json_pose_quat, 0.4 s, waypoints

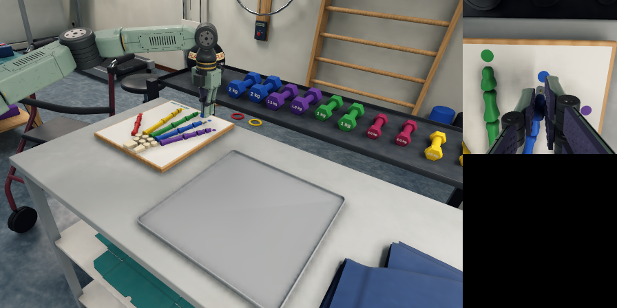R 838 -223 62, 0 0 -100, 4 -100 0, 9. Base. Camera 126 -839 511, 68 48 -55, 60 -80 5
{"arm": {"position": [0.838, -0.223, 0.062], "rotation": [0.001, 1.000, 0.020, 0.002], "gripper": 0.009}, "base": [0.000, 0.000, 0.000]}

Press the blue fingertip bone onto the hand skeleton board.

{"arm": {"position": [0.837, -0.224, 0.047], "gripper": 0.000}}
